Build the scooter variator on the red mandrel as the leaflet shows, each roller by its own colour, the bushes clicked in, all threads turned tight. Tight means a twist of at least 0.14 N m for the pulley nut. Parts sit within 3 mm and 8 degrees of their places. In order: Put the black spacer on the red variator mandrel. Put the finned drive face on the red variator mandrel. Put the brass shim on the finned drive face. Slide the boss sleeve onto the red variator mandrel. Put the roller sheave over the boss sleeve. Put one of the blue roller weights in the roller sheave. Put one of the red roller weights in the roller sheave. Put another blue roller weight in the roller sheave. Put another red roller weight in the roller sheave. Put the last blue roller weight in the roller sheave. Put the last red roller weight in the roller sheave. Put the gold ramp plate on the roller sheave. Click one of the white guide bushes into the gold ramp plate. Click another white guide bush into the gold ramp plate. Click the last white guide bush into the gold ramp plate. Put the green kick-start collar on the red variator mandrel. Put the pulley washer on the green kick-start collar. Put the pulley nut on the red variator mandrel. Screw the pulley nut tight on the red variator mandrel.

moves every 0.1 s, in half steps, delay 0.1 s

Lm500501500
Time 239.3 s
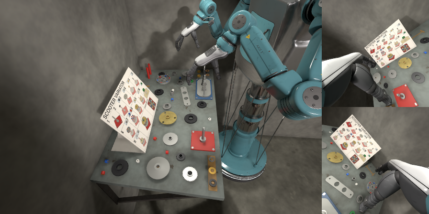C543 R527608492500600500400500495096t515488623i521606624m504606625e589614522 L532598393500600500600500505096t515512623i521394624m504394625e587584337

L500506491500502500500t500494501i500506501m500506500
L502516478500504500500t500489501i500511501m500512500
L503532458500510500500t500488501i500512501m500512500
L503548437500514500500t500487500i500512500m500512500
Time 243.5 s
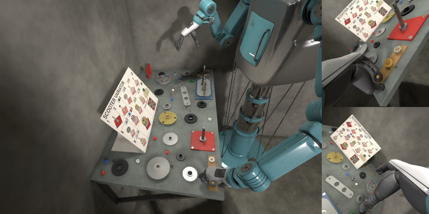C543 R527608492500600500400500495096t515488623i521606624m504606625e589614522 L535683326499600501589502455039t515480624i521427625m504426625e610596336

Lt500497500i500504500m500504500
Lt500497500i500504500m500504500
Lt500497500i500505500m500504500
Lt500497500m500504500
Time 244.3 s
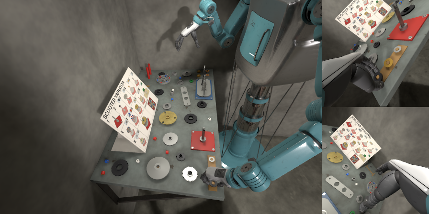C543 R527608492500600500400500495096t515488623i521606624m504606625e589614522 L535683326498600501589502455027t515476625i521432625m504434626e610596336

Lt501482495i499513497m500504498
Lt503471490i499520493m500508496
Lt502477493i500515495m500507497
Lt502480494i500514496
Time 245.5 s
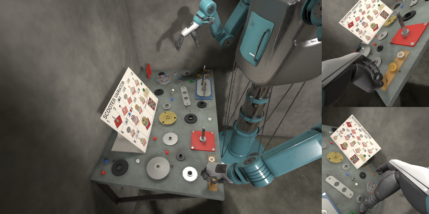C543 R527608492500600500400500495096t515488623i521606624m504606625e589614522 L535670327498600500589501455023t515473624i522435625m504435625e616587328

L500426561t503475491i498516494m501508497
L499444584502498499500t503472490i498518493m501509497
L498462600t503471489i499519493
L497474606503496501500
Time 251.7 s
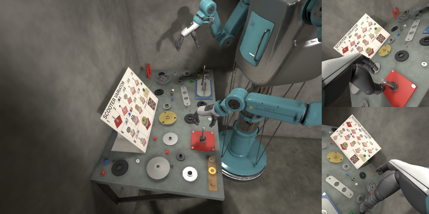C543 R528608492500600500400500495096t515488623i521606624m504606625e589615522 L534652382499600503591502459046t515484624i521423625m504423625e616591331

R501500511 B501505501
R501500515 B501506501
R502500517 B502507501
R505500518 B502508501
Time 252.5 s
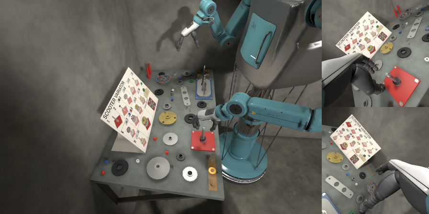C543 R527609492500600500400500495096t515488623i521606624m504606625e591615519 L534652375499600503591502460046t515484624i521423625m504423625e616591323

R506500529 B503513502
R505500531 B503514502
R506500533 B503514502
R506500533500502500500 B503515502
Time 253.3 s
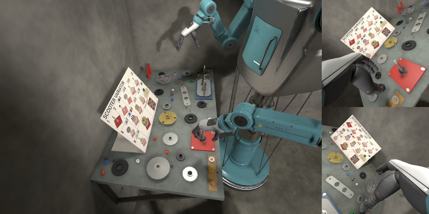C543 R527608492500600500400500494096t515488623i521606624m504606625e594615514 L533652361499600503592502461046t515484624i521423625m504423625e616591310

R509500538 B503517502
R508500537 B503517503
R508500537 B503516503
R506500537 B504516502
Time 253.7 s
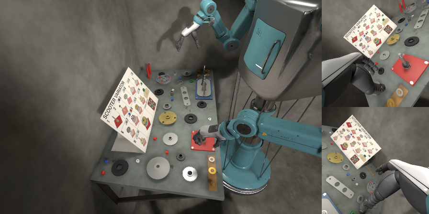C543 R528608491500600500400500494096t515488623i521606624m504606625e596614510 L533652352499600503592502462046t515484624i521423625m504423625e616591303

R506502537500502500500 B504516502
R505502536 B503516502
R506500533 B503515502
R506498533502502499500 B503514502
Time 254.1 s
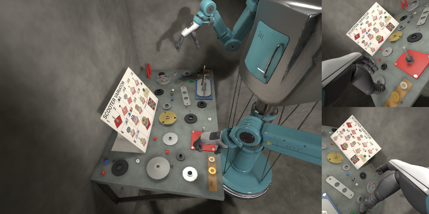C543 R527609491500600500400500494096t515488623i521606624m504606625e598614506 L532652345499600503593502462046t515484624i521423625m504423625e616591296

R506500533 B502514502
R505502531 B502513502
R505500527 B503512502
R504500525 B503512502
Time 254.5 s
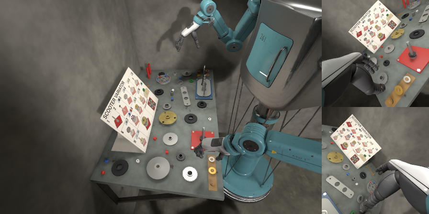C543 R528609491500600500400500495096t515488623i521606624m504606625e599613502 L532652338499600503593503463046t515484624i521423625m504423625e616591290

R504500525 B502511501
R505500522500502500500 B502510501
R506500520 B501508501
R502500517 B501507501
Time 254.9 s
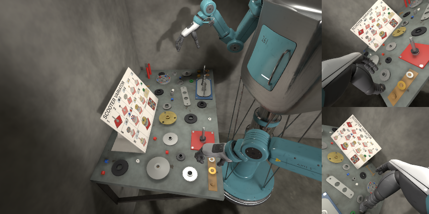C543 R528608491500600500400500495096t515488623i521606624m504606625e600612499 L532652333499600503593502463046t515484624i521423625m504423625e616591285

R501500515 B501506501
R502500512 B501505501
R502500508 B501504501
B501503500
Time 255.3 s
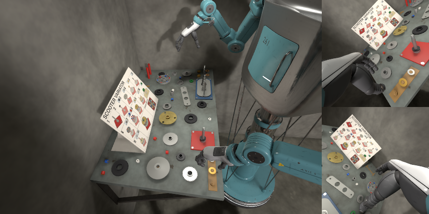C543 R528608491500600500400500495096t515488623i521606624m504606625e600612498 L532652330499600503593502463046t515484624i521423625m504423625e616591283

R499500503
R499500503
hold
hold
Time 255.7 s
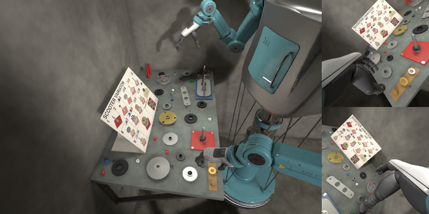C543 R528608491500600500400500495096t515488623i521606624m504606625e600612498 L532652330499600503593502463046t515484624i521423625m504423625e616591283

hold
hold
R500504500 L500504500
R500516500e508508516 L500516500e500518500
R500534500e512520527 L500534500e500536500
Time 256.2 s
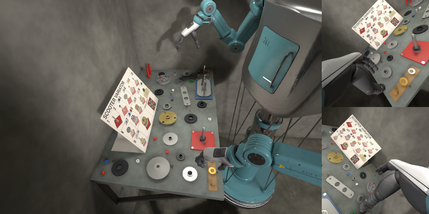C543 R528609491500600500400500495096t515488623i521606624m504606625e601613499 L532653330499600503593502463046t515484624i521423625m504423625e616593283

R500548500e515530528 L500548500e500548500
R500556500e518532522 L500556500e499550503
R500552500e515532519 L500552500e499548503
R500544500e508532519 L501544502e500544500
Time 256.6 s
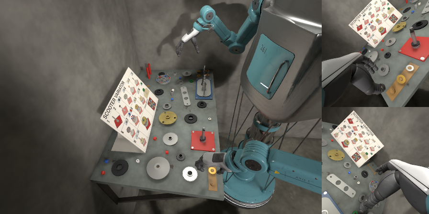C543 R528620491500600501400500495096t515488623i521606624m504606625e605619504 L532664330499600503593502463046t515484624i521423625m504423625e616603283

R500540500e505532518 L500540500e499542498
R500538500e504530520 L500540500e498542496
R500530500e500524525 L500530500e499536494
Re500508522 Le500520496
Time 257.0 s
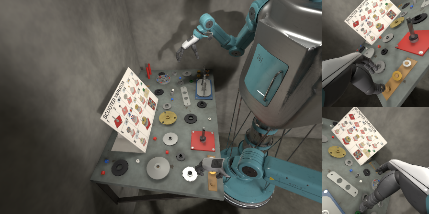C543 R528628491500600500400500495096t515488623i521606624m504606625e605626508 L532672330499600503593502463046t515484624i521423625m504423625e616611282

hold
hold
hold
hold
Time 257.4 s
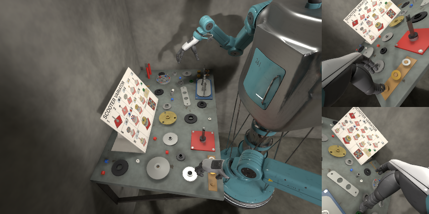C543 R528629491500600500400500495096t515488623i521606624m504606625e605625510 L532673330499600503593503463046t515484624i521423625m504423625e616612282

hold
Lt500506502i500491500m501496501
Lt499523500i500474496m500482499
Lt501540491i500463490m500469495
Lt500542483i500459483m500456485
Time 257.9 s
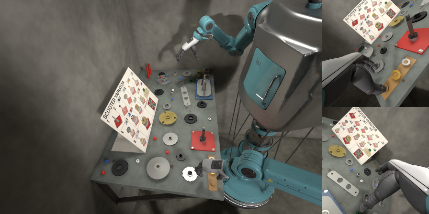C543 R528629491500600500400500495096t515488623i521606624m504606625e606625510 L532673330499600503593502463074t514498625i521406624m504412625e616612282

Lt500531483i500471485
Lt500516488
Li500495496m500491494
hold
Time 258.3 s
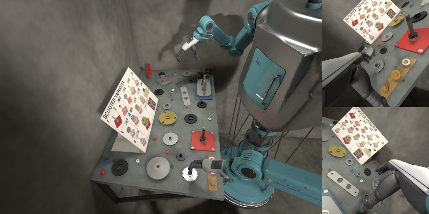C543 R528629491500600500400500495096t515488623i521606624m504606625e606625510 L532673330499600503593502463096t515536608i521371608m504374611e616612282

L497500499t500497503i500504503m500502503
L484500504500498500500t500495504i500505504
L467500510t500495504i500505504m500505504
L444500518500496500500t500496503i500504503m500506504
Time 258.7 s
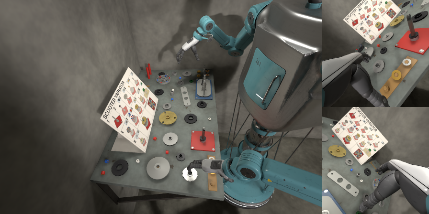C543 R528629491500600500400500495096t515488623i521606624m504606625e606625510 L530673330499600503593502464096t515533610i521374610m504374612e613614284

L423500525498492501500i500504503
L409500529499492503500t500498502i500503503
L403498531499492503500t500497502i500503503m500501501
L400498530499490503500i500499500m500499500
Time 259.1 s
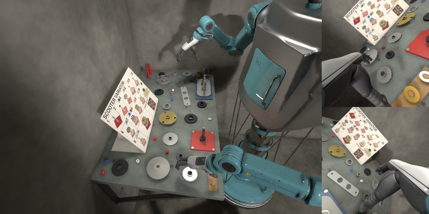C543 R528629491500600500400500495096t515488623i521606624m504606625e605625510 L513673336498600503595503469096t515529613i521378614m504379616e599621294

L401500531498490501500t500496502i500503501m500503501
L401500531496490502500t500501500i500501501m500500501
L403502531497492504500t500501500i500503501m500501500
L410506527499492503500t500494503i500507503m500503501
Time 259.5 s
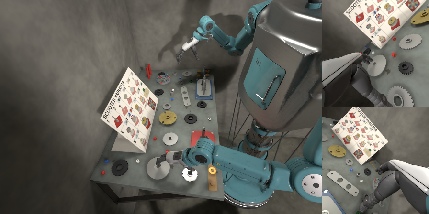C543 R528629491500600501400500495096t515488623i521606624m504606625e605625510 L492673342497600501597503475096t515527614i521380615m504380616e581622308

L424514524499492503500t500500499i500499500m500499500
L454520515t500497501i500500501m500501500
L479524507t500503498i500496498m500498499
L495518498t501502499
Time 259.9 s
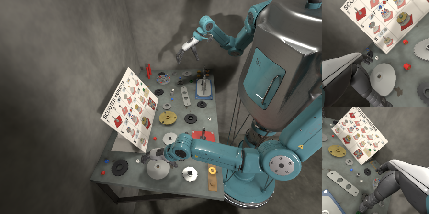C543 R528629491500600500400500495096t515488623i521606624m504606625e605625510 L479676347497600501598504479096t515524615i521382616m504381617e572620318

L499506498i500498499
hold
hold
hold
L499510498
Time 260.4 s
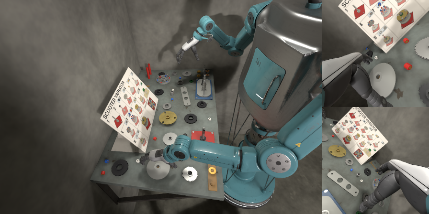C543 R528629491500600500400500495096t515488623i521606624m504606625e606625510 L478677346496600501598504479096t515526614i521380615m504379616e572620318

L497520499
L498526501
L498526501
L500526500
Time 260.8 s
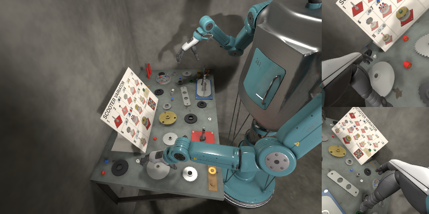C543 R528629491500600500400500495096t515488623i521606624m504606625e606625510 L478682346496600501598504479096t515526614i521380615m504379616e571621320

L500520500
L500512500
hold
hold
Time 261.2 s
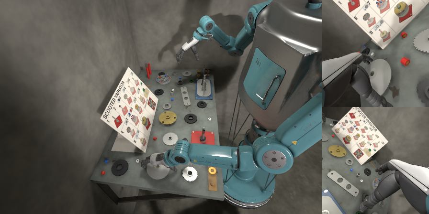C543 R528629491500600500400500495096t515488623i521606624m504606625e606625510 L478685346496600501598504479096t515526614i521380615m504379616e571621322

hold
Lt500496503i500506504m500504503
Lt500495503
Li500506504m500504504
Li500506503m500504503
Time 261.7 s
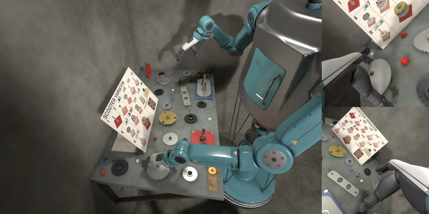C543 R528629491500600500400500495096t515488623i521606624m504606625e606625510 L478685346496600501598504479096t515522617i521385619m504383619e571621322

Lt500499501i500506503m500505503
Lt500499501i500501500m500506503
Lt500498502i500498499m500505503
Lt500497502i500498499m500505503
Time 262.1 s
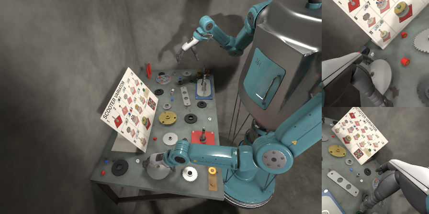C543 R528629491500600500400500495096t515488623i521606624m504606625e606625510 L478685346496600501598504479096t515520619i521387620m504389623e571621321

Lt500497502m500505503
Lt500494503m500500499
Lt500494503m500499499
Lt500494503
